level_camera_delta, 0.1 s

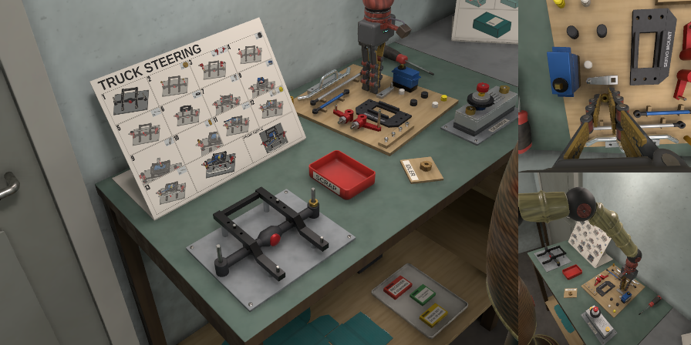R 252 711 1286, 0 100 -1, -71 -1 -70, 16. Base. Camera 1621, -4 61 79, 100 7 0

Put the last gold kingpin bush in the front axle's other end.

R500496500500500500497 B500500500
